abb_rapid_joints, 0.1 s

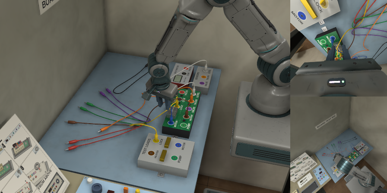R joints -31 35 -22 125 -5 29 124, 438 26 129, -7 -28 -96, 96 -29 1, 22. Torso joints 607. Base. Camera 214 1172 1008, 21 -78 -58, -96 -26 1
MoveAbsJ [-31.1,35.3,-21.8,125.1,-4.9,29.4,123.6], vmax, fine, tool0;
g_MoveTo 22.4;
Set_torso [607.1];
Set_base [0.0,0.0,0.0];

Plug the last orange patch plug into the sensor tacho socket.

MoveAbsJ [-19.8,34.9,-13.4,121.4,1.7,27.6,116.5], vmax, fine, tool0;
